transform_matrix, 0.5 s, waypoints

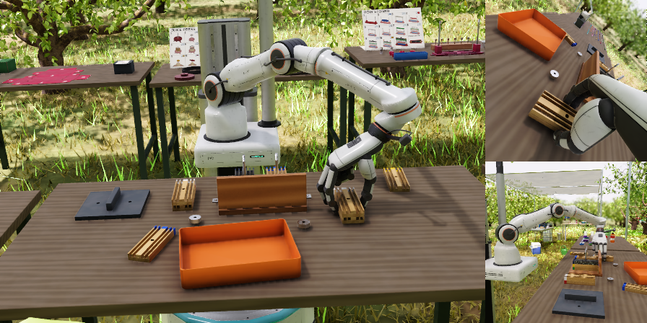R 631 349 26, 0 0 -100, 0 -100 0, 50, tips 21 31 176, 34 103 178, 9 103 177, -14 60 80, -31 60 72. Base. Camera 2033 118 667, -94 -3 -34, -2 100 -5
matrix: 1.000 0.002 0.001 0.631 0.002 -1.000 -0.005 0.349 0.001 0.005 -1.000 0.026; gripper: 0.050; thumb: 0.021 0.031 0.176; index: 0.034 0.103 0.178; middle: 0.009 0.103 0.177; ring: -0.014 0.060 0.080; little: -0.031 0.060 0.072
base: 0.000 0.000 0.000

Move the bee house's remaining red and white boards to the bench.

matrix: 1.000 0.003 0.003 0.632 0.003 -1.000 -0.003 0.349 0.003 0.003 -1.000 0.021; gripper: 0.056; thumb: 0.021 0.028 0.176; index: 0.034 0.106 0.178; middle: 0.009 0.106 0.178; ring: -0.014 0.059 0.080; little: -0.030 0.059 0.073
